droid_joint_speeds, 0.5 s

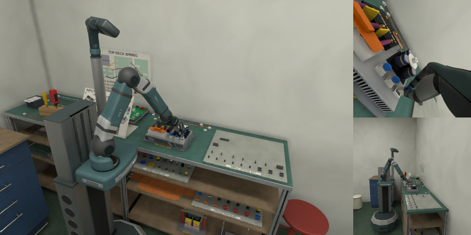R joints -63 22 123 -13 -29, 306 482 97, 37 8 -93, 6 99 11, 0, tips 17 37 125, 17 54 126, 7 45 63. Torso joints 608. Base. Camera 661 -735 867, -28 85 -45, 94 33 4

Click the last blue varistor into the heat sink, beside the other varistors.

[0.00, 0.05, 0.00, -0.05, -0.01, 1.00, 0.000, 0.000, 0.000, 0.000, 0.000, 0.000, 0.000, 0.000, 0.000, 0.000, 0.000, 0.000, 0.000]
